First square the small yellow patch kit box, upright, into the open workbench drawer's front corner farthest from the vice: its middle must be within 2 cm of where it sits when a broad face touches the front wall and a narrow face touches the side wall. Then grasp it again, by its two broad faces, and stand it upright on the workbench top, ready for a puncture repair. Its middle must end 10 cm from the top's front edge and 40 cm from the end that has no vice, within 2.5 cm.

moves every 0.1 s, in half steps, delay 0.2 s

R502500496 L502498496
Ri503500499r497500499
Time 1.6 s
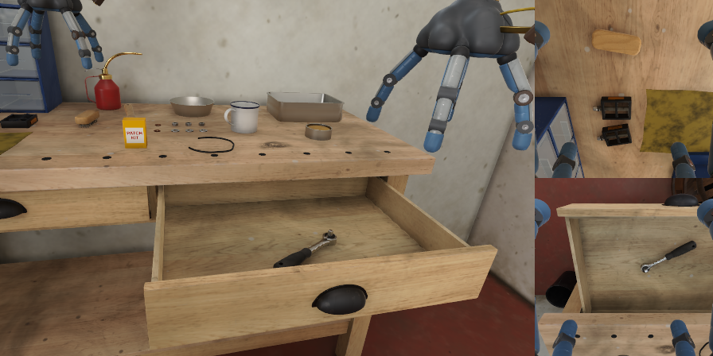C524 R572532386500600500414500552196t500390679i609500679m500609679r391500679e469468370 L368528484500600500586500448195t500610679i610500679m500390679r390500679e456426439

R499498497i513500494r487500494
R499498497i523500489r477500489
Ri526500486r474500486
Ri522500486r478500486
Ri515500488r485500488
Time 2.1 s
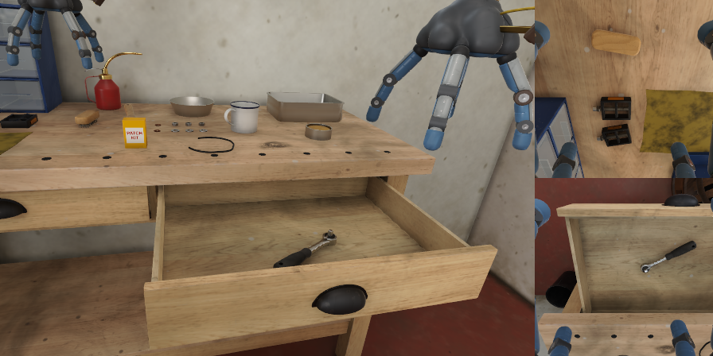C524 R572532386500600500414500552196t500390679i630500670m500609679r370500670e469468370 L368528484500600500586500448195t500610679i610500679m500390679r390500679e456426439

Ri509500492r491500492
hold
Rt500501500
R496500500t500506500m500494500 L497496497503498499500
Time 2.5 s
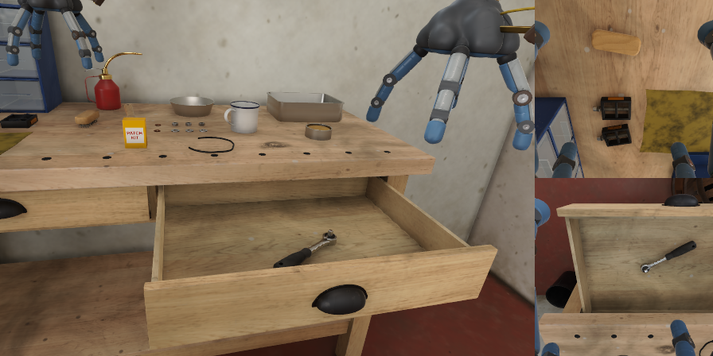C524 R572532386500600500414500552196t500390679i645500658m500609679r355500658e469468370 L368528484500600500586500448195t500610679i610500679m500390679r390500679e456426439

R488498503500502500500t500511500m500489500 L494496495505496498500
R472496509500506500500t500512500m500489500 L487496490508494497500
R456494515499508497500t500509500m500489500 L482494486511490494500
R439492523497512497500t500506500m500489500e445480500 L473494481517486492500
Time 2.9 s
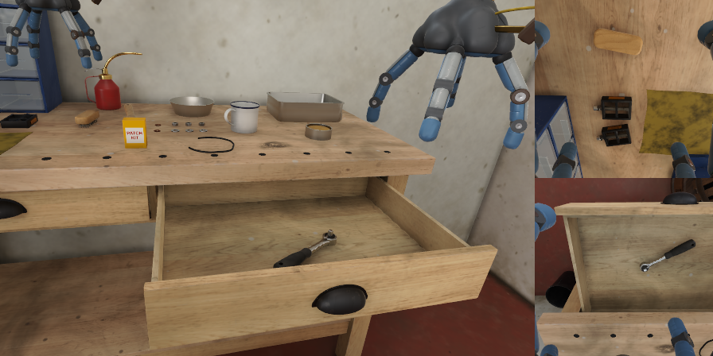C524 R569532387500600500416500553179t500401679i645500658m500599679r355500658e466467370 L366528484501600503587500451195t500610679i610500679m500390679r390500679e455425439

R424492532497514497500t500505500m500489500e434472501 L468494479521482492500
R416492537496514498500t500505500m500489500e429470497 L461488478524478491500
R416490537496516498500t500507500m500489500e431468493 L460482478526478490500
R416490537496516498500t500507500m500489500e433466492 L459472479526478490500
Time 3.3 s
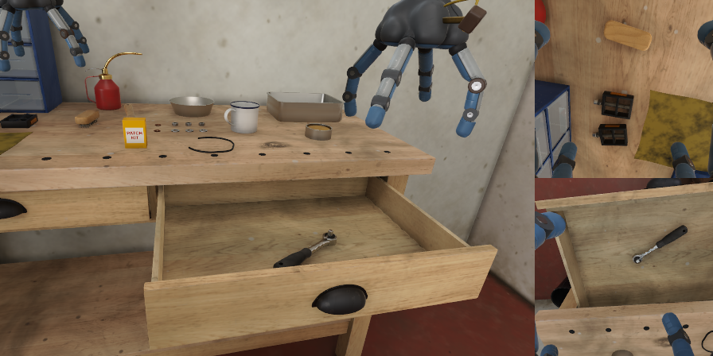C524 R553530394503600498421504562158t500409679i645500658m500586679r355500658e450462368 L360526481506598519593501463195t500610679i610500679m500390679r390500679e451424443

R414492536496516498500t500508500m500489500e434466490 L457462483526478492500
R414492536497516497500t500508500m500489500e437466489 L454452486527478494500
R415490538497516497500t500508500m500489500e442466487 L450442489528478495500
R415490538496516498500t500508500m500488500e448464488 L448436488528478495500
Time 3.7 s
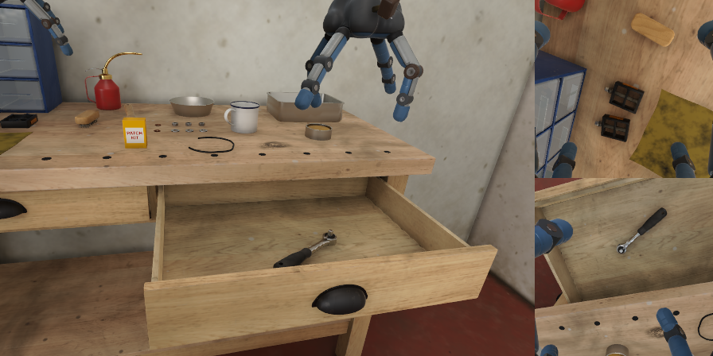C524 R534528403505600495430507571136t500418679i645500658m500573679r355500658e434455365 L350519478507592539598501480195t500610679i610500679m500390679r390500679e444422449

R413490538496516498500t500508500m500488500e452464489 L447434485526478496500
R414492536496516498500t500508500m500488500e455466488 L446434478525478498500
R414490536496514498500t500510500m500487500e460466491 L445432471527478499500
R416490537496514498500t500511500m500487500e464464493 L444430464526476501500
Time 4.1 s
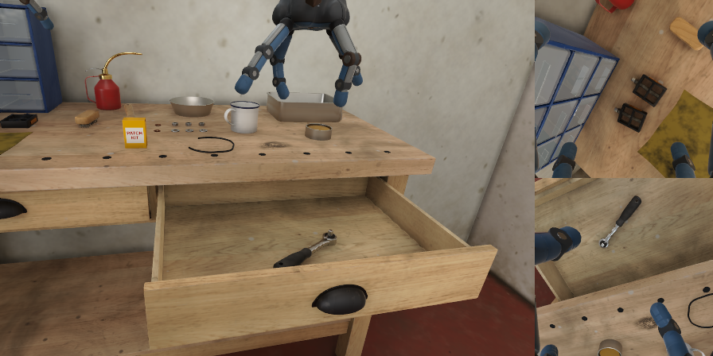C524 R515526412506599492440510580112t500428679i645500658m500560679r355500658e422447362 L338504476501582557600501497195t500610679i610500679m500390679r390500679e434417456

R416490537496516498500t500512500m500487500 L445432458523476502500
R414490536496516498500t500512500m500487500 L450438460521478503500
R414492536496516498500t500513500m500487500 L458450466517482501500e456482520
R416490537496516500500t500513499m500494499 L470464473513486501500
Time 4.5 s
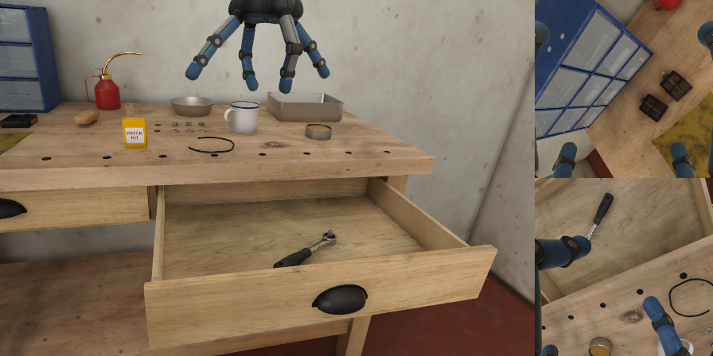C524 R495524420507599488451514586083t500442679i645500658m500545679r355500658e414440359 L325489469488571570599501515195t500610679i610500679m500390679r390500679e424413461

R416490537496516500500t500513499m500493499e484466506 L480476482508492501500
R415490538496516498500t500513500e484466506 L492486490504496500500
R413490538496516498500t500512500e490472508
R414492536498514499500t500502499i500500501m500494498r500500501e493476510 L500496496
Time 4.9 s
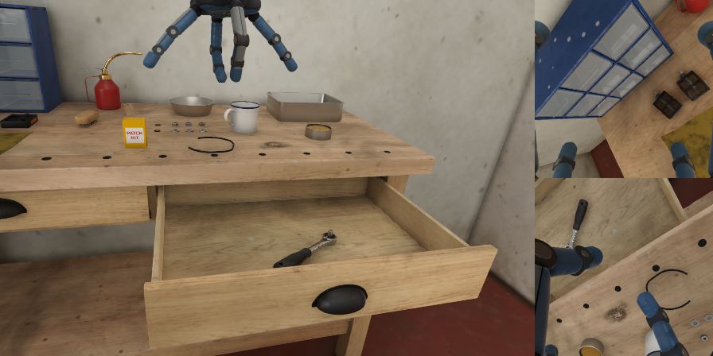C524 R476523429507598484463518591057t500459679i645500658m500535679r355500658e410433359 L320483465483566573597500522195t500610679i610500679m500390679r390500679e418411464

R416494535498512499500t500509495i497500503m500483493r503500503e497478512
R416498535497510501500t500502499i500500501m500498499r500500501e501482513
R417504533499508502500t500510498i496500504m500491497r504500504e504486515
R419510534500506500500t500513495i492500506m500487493r508500506e507490514
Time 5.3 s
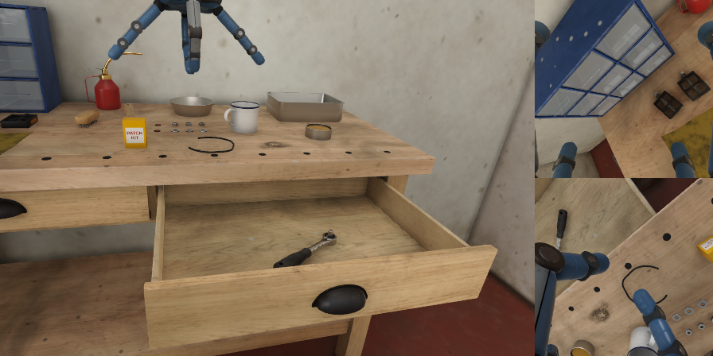C524 R457522438506598480472521594037t500468676i644500659m500524675r356500659e408428360 L320483465483566573597500523195t500610679i610500679m500390679r390500679e418411464

R421512535t500497502i501500499m500508503r499500499e512494518
R423516531t500493504e513496519
R423516529
R433514527
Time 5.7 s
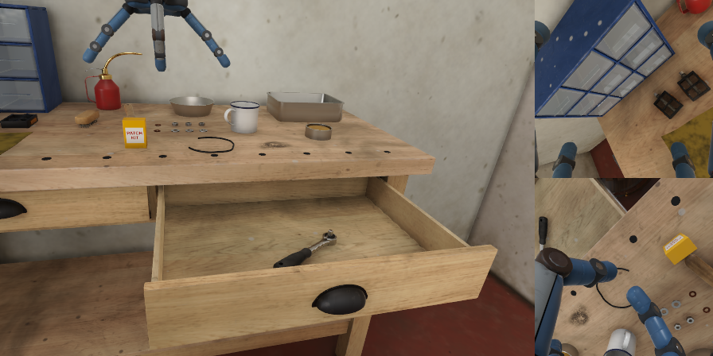C524 R439525446507598479475522594039t500469677i643500660m500527676r357500660e410427363 L320483465483566573597500523195t500610679i610500679m500390679r390500679e418411464

R444512523m500502501
R458508516i501500499r499500499 L502498496
R474504508
R489502504
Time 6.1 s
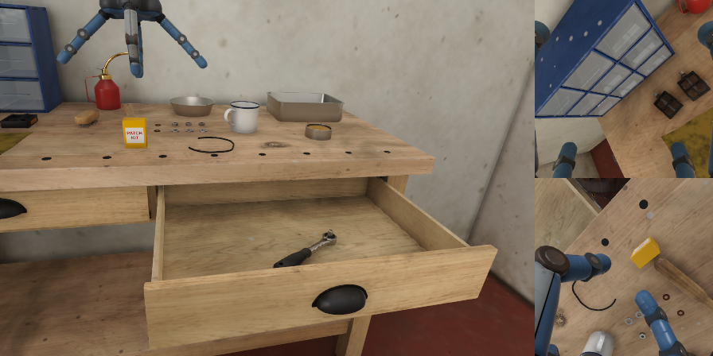C524 R426528452507598479475522594048t500466679i645500658m500534679r355500658e413427366 L320483465483566573597500523195t500610679i610500679m500390679r390500679e418411464

R496500498
hold
hold
hold
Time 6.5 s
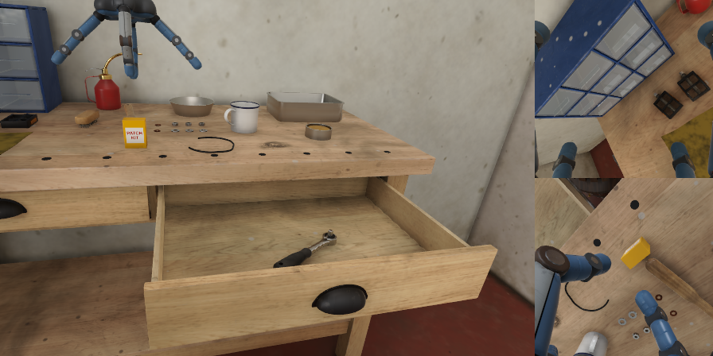C524 R424528452506598480475521594048t500466679i646500657m500534679r354500657e413427367 L320483465483566573597500523195t500610679i610500679m500390679r390500679e418411464

hold
hold
R502496495 L501496494
hold
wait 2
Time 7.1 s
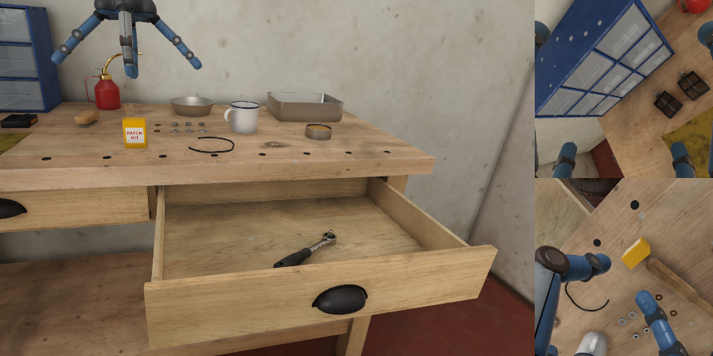C524 R425528452506598480475521594048t500466679i646500657m500534679r354500657e413427366 L320483465483566573597500523195t500610679i610500679m500390679r390500679e418411464

R502504496 L502504496
R502516496e507512510 L502518496e500518500
R502534496e505530509 L502534496e500534500
R500544496e507546508 L502544496e500546500
R499546497e509548509 L501546498e501546498
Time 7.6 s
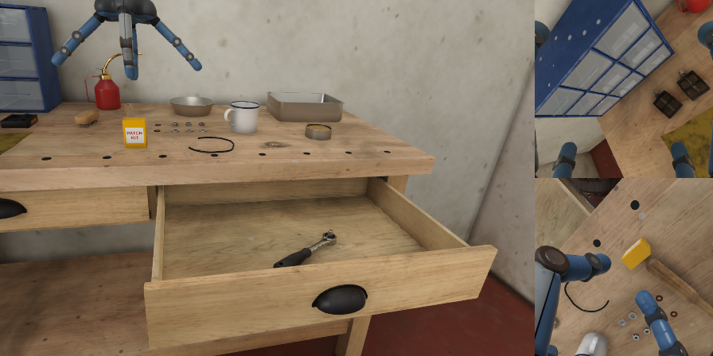C524 R425531452506598480475521594048t500466679i646500657m500534679r354500657e413430367 L320486465483566573597500523195t500610679i610500679m500390679r390500679e418415464

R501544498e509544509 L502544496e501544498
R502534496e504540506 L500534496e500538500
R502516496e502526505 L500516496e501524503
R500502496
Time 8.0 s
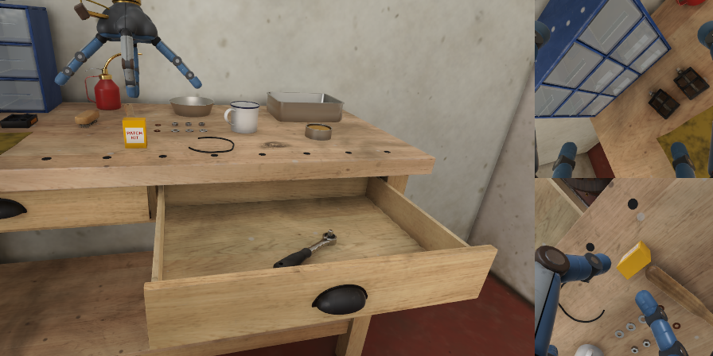C524 R425542452506598480475521594048t500466679i646500657m500534679r354500657e413440367 L320497465483566573597500523195t500610679i610500679m500390679r390500679e418425464

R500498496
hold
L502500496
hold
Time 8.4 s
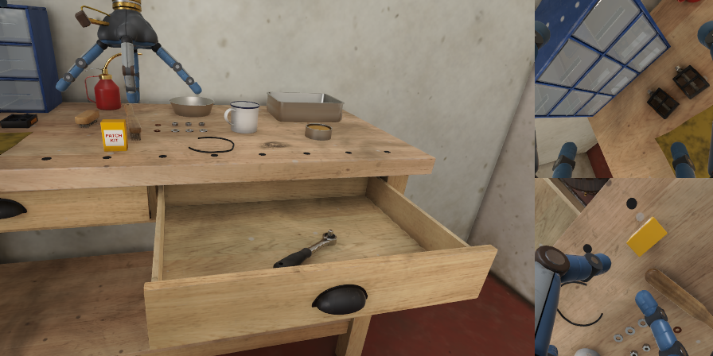C524 R424543452506598480475521594048t500466679i646500657m500534679r354500657e413441367 L320498465483566573597500523195t500610679i610500679m500390679r390500679e418425464

R496498494
R492498490502500501500
R480500482504500502500
R468500474504502502500
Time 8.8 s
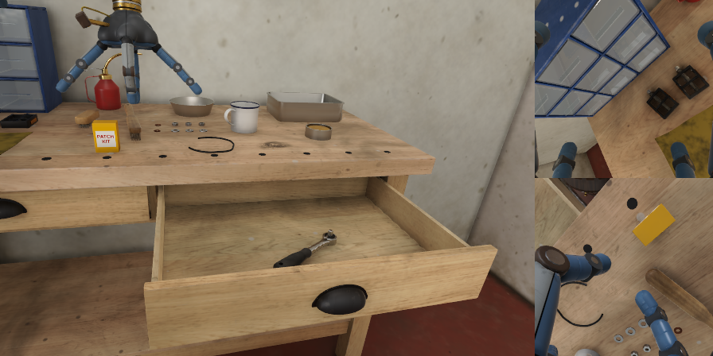C524 R424543452506598480475521594048t500466679i646500657m500534679r354500657e412441366 L320498465483566573597500523195t500610679i610500679m500390679r390500679e418426464

R459500469505502502500
R457500468506502501500
R464500473
R478500481502500501500e492496490
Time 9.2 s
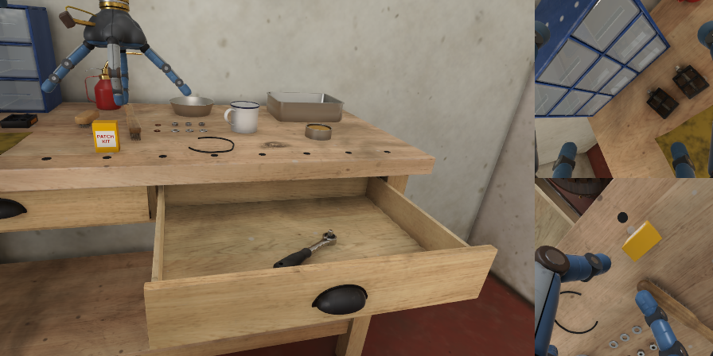C524 R416543447504599483475517595048t500466679i646500657m500534679r354500657e405442357 L320498465483566573597500523195t500610679i610500679m500390679r390500679e418426464

R490500489
hold
hold
hold
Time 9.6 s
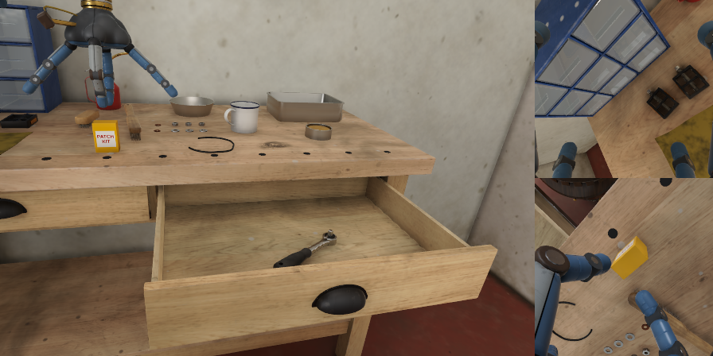C524 R412544444504599485476516596048t500466679i646500657m500534679r354500657e404441355 L320498465483566573597500523195t500610679i610500679m500390679r390500679e418425464

Rt500501500
R500504496t500502499m500498499
R500514496t500507497i496500503m500491496r504500503
R500528496t500502499i500500501m500498499r500500501
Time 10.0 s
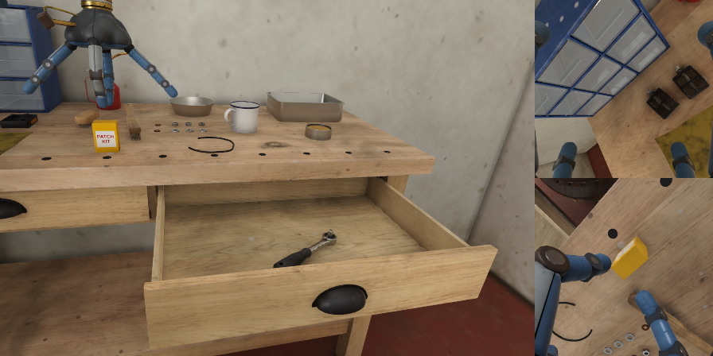C524 R412544444504599485476516596047t500467679i646500657m500534679r354500657e404442355 L320498465483566573597500523195t500610679i610500679m500390679r390500679e418425464

R499536497t500505498i497500503m500493497r503500503
R497542497t500508497i494500505m500489495r506500505
R498542495502502501500t500498501i502500499m500503502r498500499
R498538495t500498501i502500498m500503502r498500498e516514509
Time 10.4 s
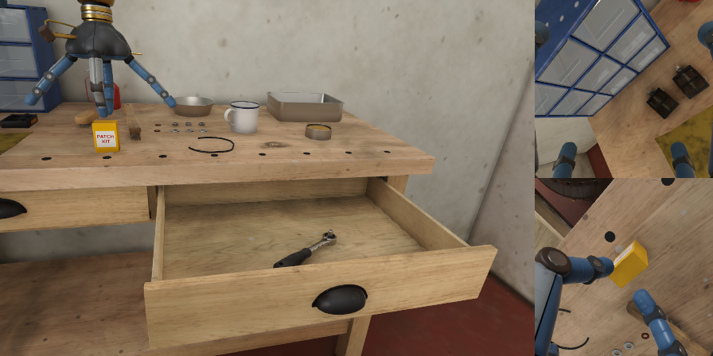C524 R411552444504599484476516596032t500474676i643500660m500526675r357500660e407446356 L320498465483566573597500523195t500610679i610500679m500390679r390500679e418425464

R498530495t500501500i499500501m500498500r501500501
R500520496t500499501i502500498m500501501r498500498
R502510496t500503499i497500502m500495498r502500502
R502502496t500495502i504500497m500506503r496500497
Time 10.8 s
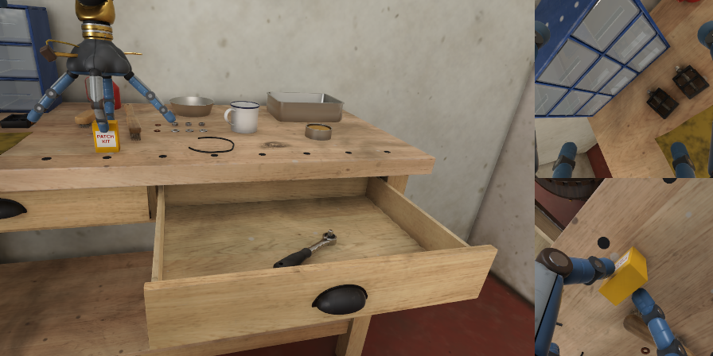C524 R411559443504599485476516596031t500474677i642500661m500525676r358500661e409449357 L320498465483566573597500523195t500610679i610500679m500390679r390500679e418426464

hold
Rt500496502
hold
R501498498t500502500m500498500
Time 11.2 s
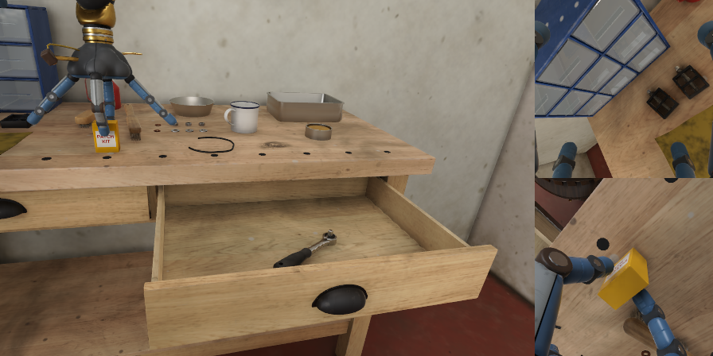C524 R411560443503599485476515596041t500469679i646500657m500530679r355500659e409449357 L320498465483566573597500523195t500610679i610500679m500390679r390500679e418426464

Rt500505500m500496500
hold
Rt500504500m500496500
Rt500505500m500495500
Rt500505500
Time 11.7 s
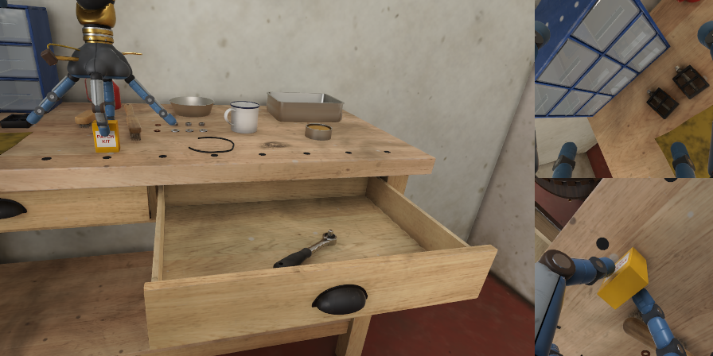C524 R411560443503599485476515596034t500474679i646500657m500527679r355500659e409449357 L320498465483566573597500523195t500610679i610500679m500390679r390500679e418426464

Rt500505500m500495500
Rt500502500m500495500
Rt500503498i498500501m500495497r499500499
Rt500507496i495500504m500490494r503500502
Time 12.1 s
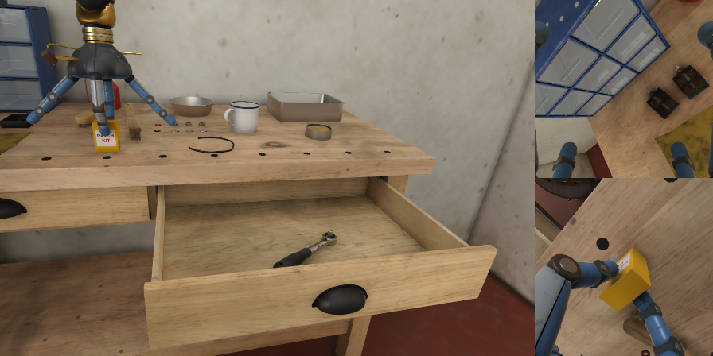C524 R411560443503599485476515596026t500478679i646500657m500523679r355500659e409449357 L320498465483566573597500523195t500610679i610500679m500390679r390500679e418426464

Rt500511494i493500506m500486492r507500506
Rt500510495i492500506r509500507
Ri492500506r507500505
Ri492500506r506500504
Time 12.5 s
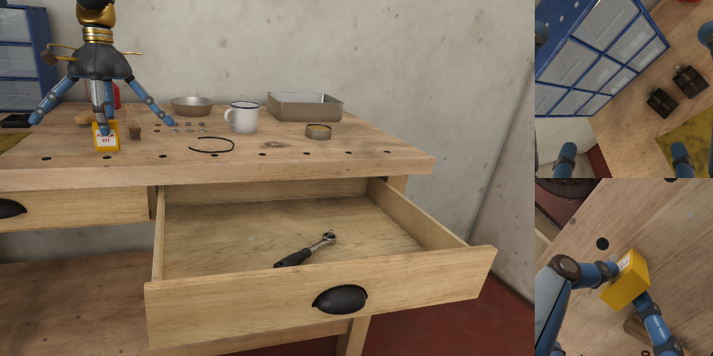C524 R411560443503599485476515596023t500479678i640500663m500522678r363500665e409449357 L320498465483566573597500523195t500610679i610500679m500390679r390500679e418426464

Ri492500505r507500505
R502496496i492500505r508500505
R504490495i492500505
R507482494i492500505r503500501
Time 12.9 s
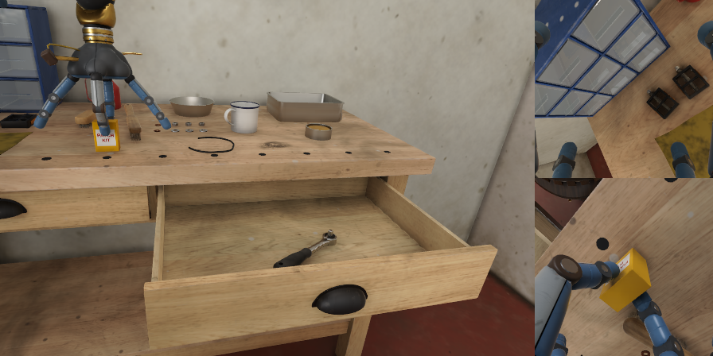C524 R411560443503599485476515596023t500479678i631500669m500522678r370500670e409449357 L320498465483566573597500523195t500610679i610500679m500390679r390500679e418426464

R514468493i491500505r503500501
R523458493i492500504r504500502
R540452489i494500503r506500503
R556452483498500499500e488480497
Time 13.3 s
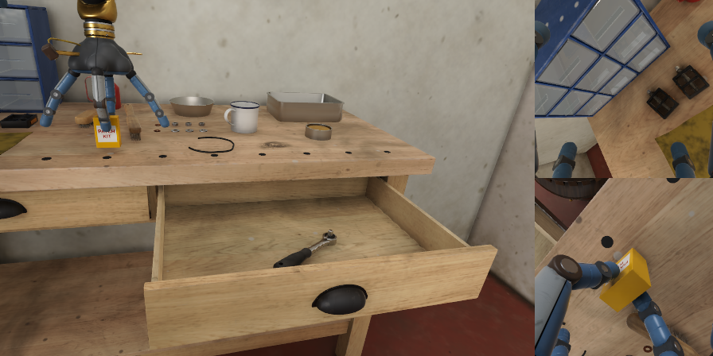C524 R413555443503599485476515596023t500479678i621500674m500522678r376500673e406447355 L320498465483566573597500523195t500610679i610500679m500390679r390500679e418426464

R572460482496500498500i497500501r504500502e495484502
R582470478r504500501e501494507
R594480476495500498500e508504510
R598484476495500498500e513508515
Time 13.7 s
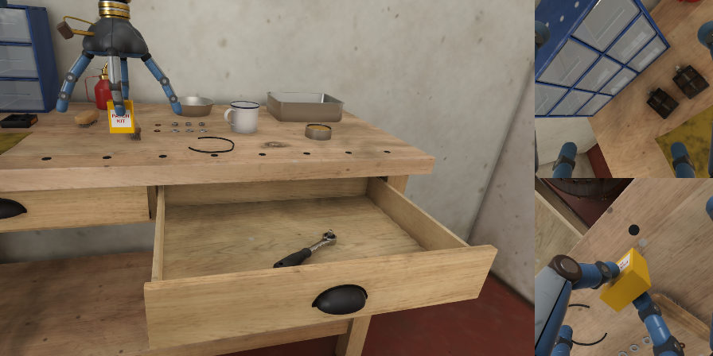C524 R426546440503599484476516596023t500479678i616500677m500522678r381500676e403444353 L320498465483566573597500523195t500610679i610500679m500390679r390500679e418425464

R604490474495500496500e518510519
R604490474495500498500e521510522
R604492474495500498500e523512526
R604494474495500498500e527514528
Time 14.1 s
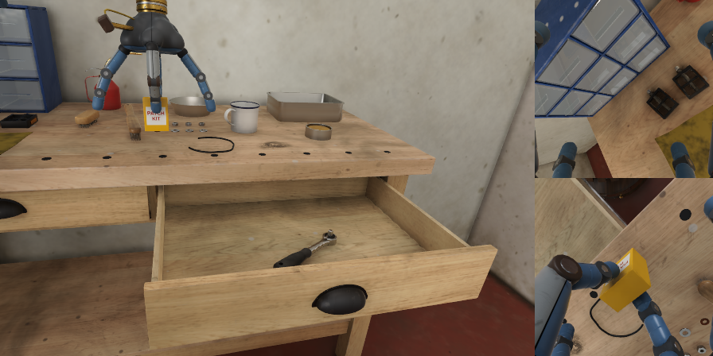C524 R448543434504598481476519595023t500479678i615500677m500522678r384500677e406445355 L320498465483566573597500523195t500610679i610500679m500390679r390500679e418425464

R602494473495500498500e532516527
R604496474495500498500e536518532
R604500474e538518532
R604502474496500498500e542520534
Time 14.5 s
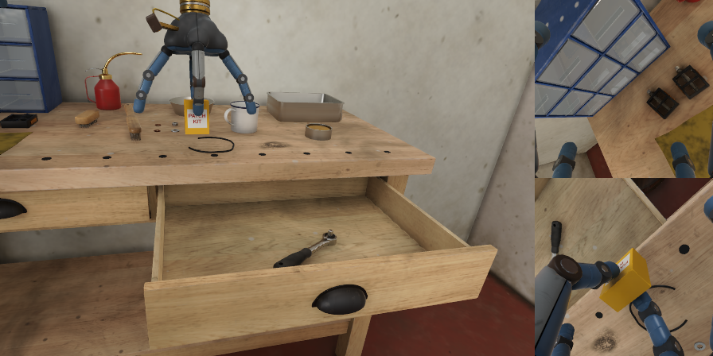C524 R471542429505597478476523594023t500479678i615500677m500522678r384500677e412449361 L320498465483566573597500523195t500610679i610500679m500390679r390500679e418425464

R604502474495500498500e545520536
R604504472495500498500e550522536
R604510474496500498500e553524533
R601518475497500497500e556526532
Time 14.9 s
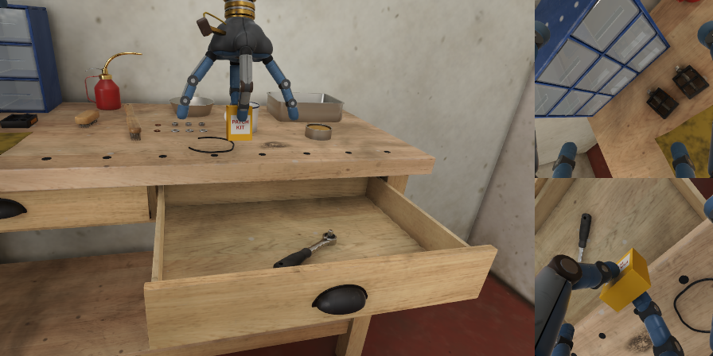C524 R494542424506596474477526594023t500480678i615500677m500522678r384500677e421453368 L320498465483566573597500523195t500610679i610500679m500390679r390500679e418426464

R599526474497500497500e559528529
R597530474e564530529
R599534474498500499500e567530526
R598534476496500498500e572530526
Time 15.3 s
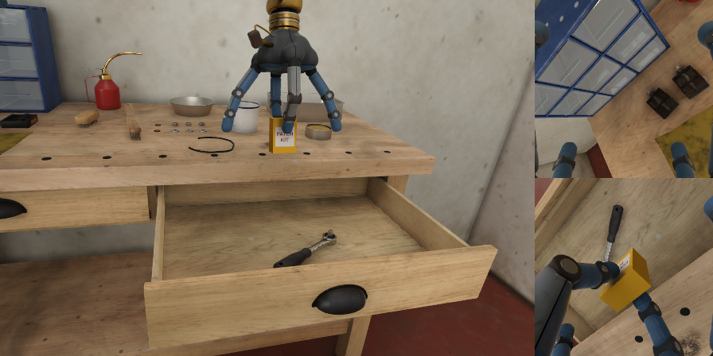C524 R516547419507596472477529593023t500480678i615500677m500522678r384500677e434459374 L320498465483566573597500523195t500610679i610500679m500390679r390500679e418426464

R598534476e573528522
R597536474499500497500e572526519
R597536474e576526517
R597536475501500498500e580524516
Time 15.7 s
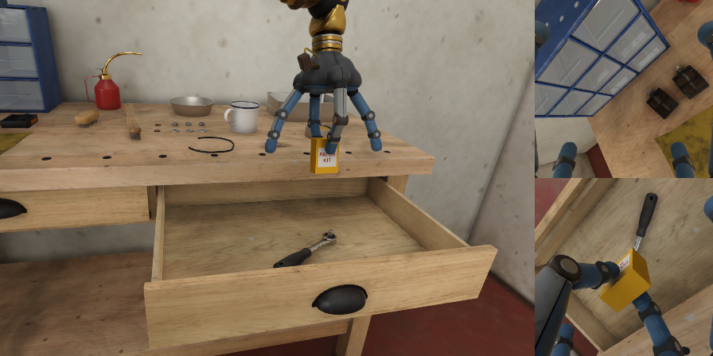C524 R538555414507595469477532592023t500480678i615500677m500522678r384500677e450465379 L320498465483566573597500523195t500610679i610500679m500390679r390500679e418426464

R597536474499500497500e584522514
R597536475499500497500e587520511
R597536475e590518510
R598534476501500498500e592514506
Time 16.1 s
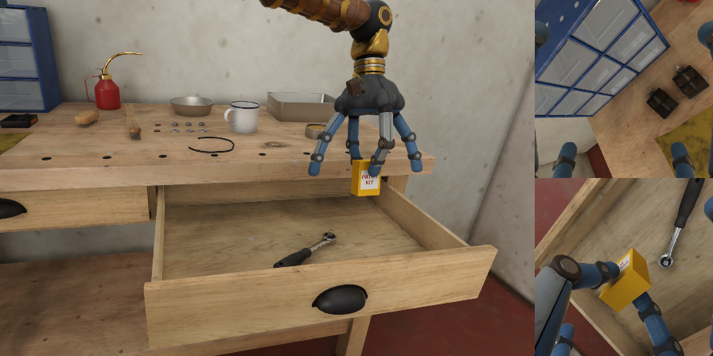C524 R560564408508594467477534591023t500480678i615500677m500522678r384500677e469470382 L320498465483566573597500523195t500610679i610500679m500390679r390500679e417426464

R597534475499500497500e595512503
R591534477e592508500
R577528480501498498500e580506497
R562520484501498498500e568504495
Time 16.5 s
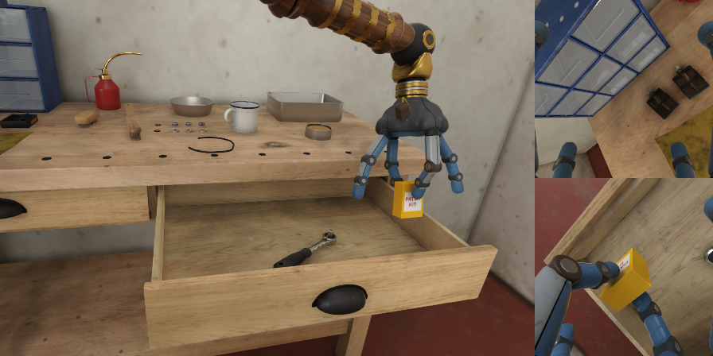C524 R581572403508593465478536591023t500480678i615500677m500522678r384500677e489472383 L320498465483566573597500523195t500610679i610500679m500390679r390500679e417426464

R542514488e548502495
R526508492501500498500
R511502496
hold
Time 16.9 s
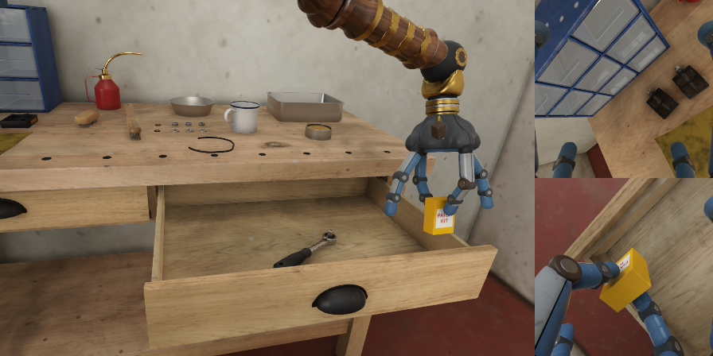C524 R593577400508593465478536590023t500480678i615500677m500522678r384500677e500473382 L320498465483566573597500523195t500610679i610500679m500390679r390500679e417426464

R501498498
hold
R502500496
R502506496
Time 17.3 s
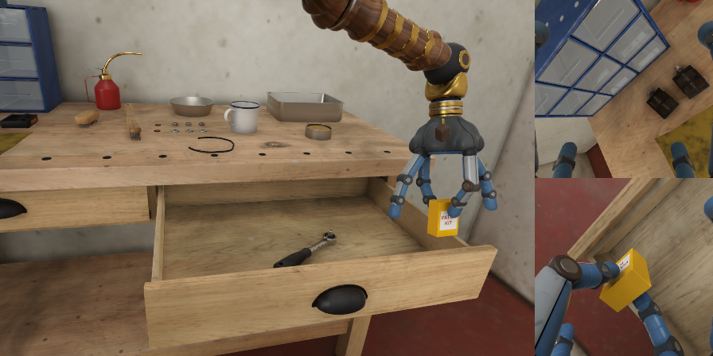C524 R594577400509593465478536590023t500480678i615500677m500522678r384500677e500473382 L320498465483566573597500523195t500610679i610500679m500390679r390500679e417426464

R502512495
R505522494
R506532492
R507536490501502498500
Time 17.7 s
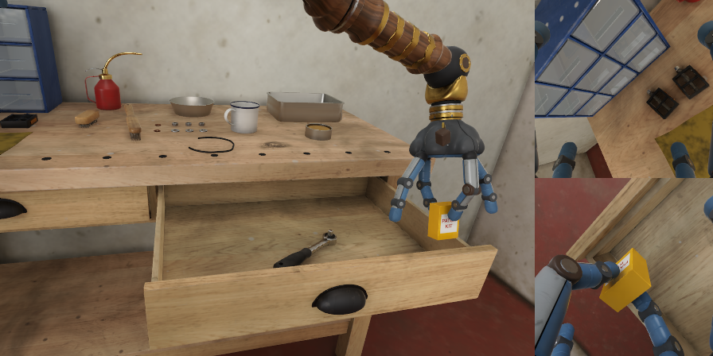C524 R595580400509593465478536590023t500480678i615500677m500522678r384500677e502474381 L320498465483566573597500523195t500610679i610500679m500390679r390500679e417426464

R509538491
R509540491502502501500
R509540491
R509538491
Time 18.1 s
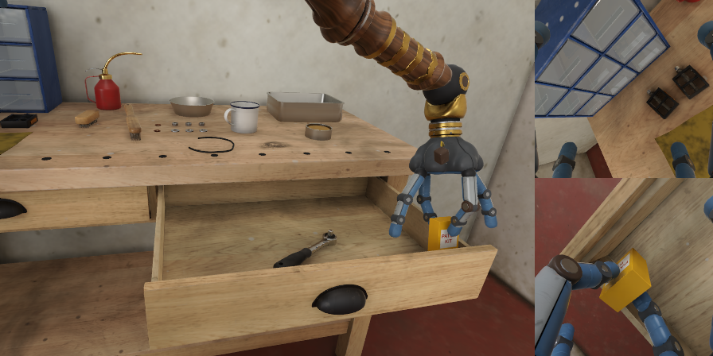C524 R596589398509593464479537591023t500480678i615500677m500522678r384500677e508476378 L320498465483566573597500523195t500610679i610500679m500390679r390500679e417426464

R507534490
R506528492
R505522494
R504516495
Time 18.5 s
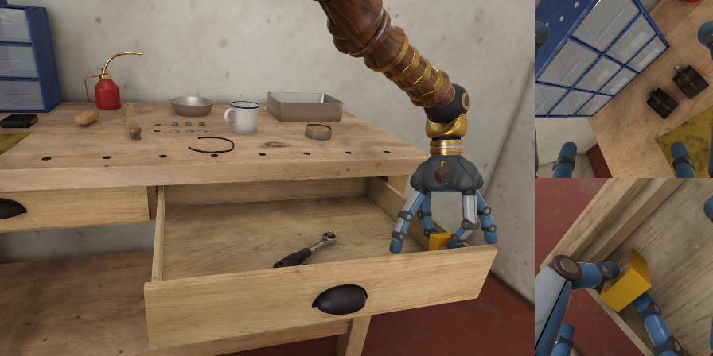C524 R598597397509593465479536591023t500480678i615500677m500522678r384500677e515478374 L320498465483566573597500523195t500610679i610500679m500390679r390500679e417426464

R504512495
R503508497
R503504497t500507497m500490495
Rt500502499m500497499
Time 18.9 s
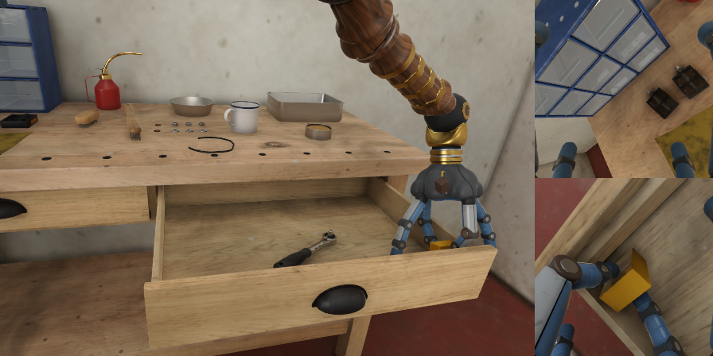C524 R599600397509593465479536591023t500479678i615500677m500522678r384500677e519478373 L320498465483566573597500523195t500610679i610500679m500390679r390500679e417426464

Rt500499500m500501500
Rm500502500
Rt500499499m499503500
R497500497t500499499
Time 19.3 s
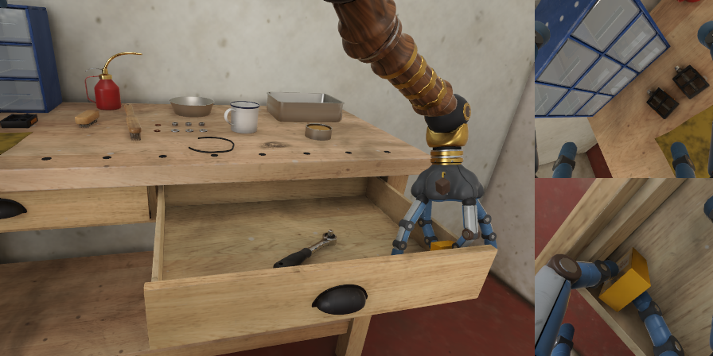C524 R599600397509593465479536591026t500477679i615500677m501523678r384500677e520478372 L320498465483566573597500523195t500610679i610500679m500390679r390500679e417426464

Rt500498500i502500499r498500499
R499498497m500501500
Ri514500493r487500493
Rt500499500i517500491r480500489
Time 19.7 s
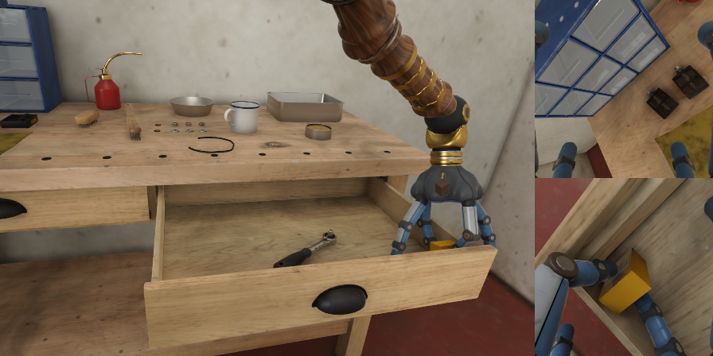C524 R599601397509593465479536591029t500476678i616500676m500525678r383500676e519479372 L320498465483566573597500523195t500610679i610500679m500390679r390500679e417426464

Rt500499500i521500487
Ri517500488r483500489
Ri513500490m500501501r489500491
Rr492500493
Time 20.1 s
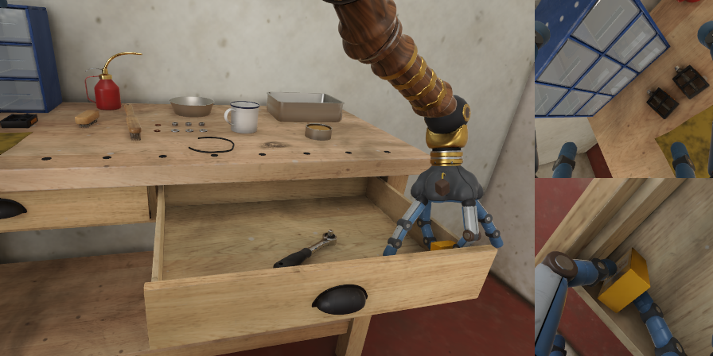C524 R599601397509593465479536591031t500475678i638500664m500525678r363500665e520478372 L320498465483566573597500523195t500610679i610500679m500390679r390500679e417426464

Ri504500497r497500497
Rr495500496
R497498497i501500499r495500496
Rr495500496
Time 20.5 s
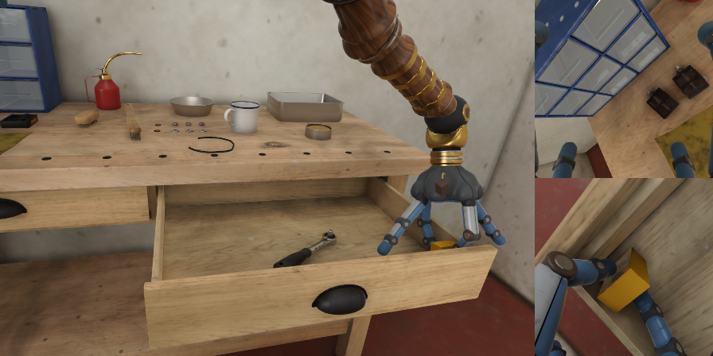C524 R599601397509593465479536591032t500475678i646500658m500526679r358500661e520478372 L320498465483566573597500523195t500610679i610500679m500390679r390500679e417426464

hold
Ri503500497
hold
Rt500496501m500502500
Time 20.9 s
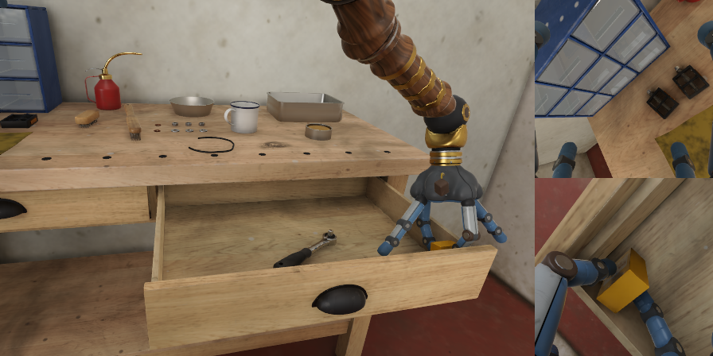C524 R599600397509593465479536591032t500475678i643500660m500526679r354500658e519479372 L320498465483566573597500523195t500610679i610500679m500390679r390500679e417426464

R499496497
R498494499500502500500t500497500
R498492499e514490508
R499488497499500502500e509490509
